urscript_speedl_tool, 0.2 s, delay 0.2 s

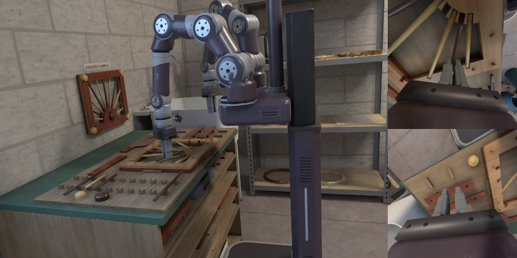R 67 279 1598, 0 100 -1, -56 -1 -83, 17. L -143 372 1197, 0 100 0, 65 0 -76, 8. Base. Camera 435, -2 22 97, 99 10 0

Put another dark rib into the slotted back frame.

speedl(in_tool([-0.001, -0.001, 0.001, 0.00, 0.00, 0.00]), a=5) # right
rq_move(208) # right
speedl(in_tool([0.021, -0.005, 0.047, 0.00, 0.00, 0.00]), a=5) # left
rq_move(254) # left
set_base([0.000, 0.000, 0.00])
